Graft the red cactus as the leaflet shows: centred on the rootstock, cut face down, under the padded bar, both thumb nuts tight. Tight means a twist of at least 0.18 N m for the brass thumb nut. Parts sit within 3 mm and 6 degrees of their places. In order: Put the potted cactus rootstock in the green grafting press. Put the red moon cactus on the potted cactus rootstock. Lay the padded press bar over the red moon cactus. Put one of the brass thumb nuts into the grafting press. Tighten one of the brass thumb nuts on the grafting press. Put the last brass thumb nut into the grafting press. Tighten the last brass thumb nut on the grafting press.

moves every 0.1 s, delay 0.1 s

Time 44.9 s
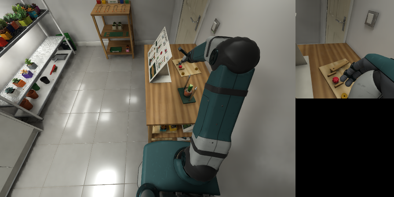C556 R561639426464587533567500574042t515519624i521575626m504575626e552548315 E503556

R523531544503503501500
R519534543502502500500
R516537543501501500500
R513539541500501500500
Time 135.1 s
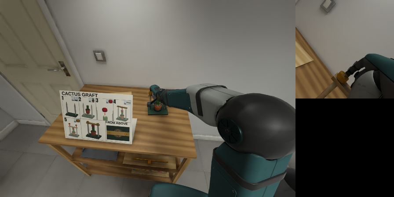C543 R507626393491593537477462590053t515501625i516595625m506544574e541538278 E514543

R486501511500498500500i500499500
hold
R500499500500500500500
Ri500501500
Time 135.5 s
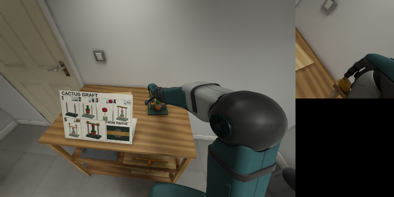C543 R504626396490593536475462589051t515501625i515591625m506544574e539539282 E514543

R500500500
R500500498
R495499489500498500500
R492500481
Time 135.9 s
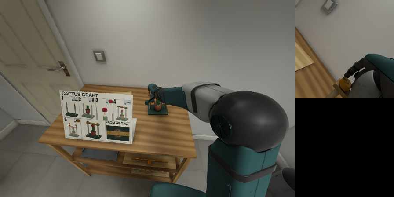C543 R503626396490593536475463589051t515501625i515592625m506544574e539539282 E514543

R500500487
R511500498500502500500
R518500505500504500500
R518500505500504500500i499498500
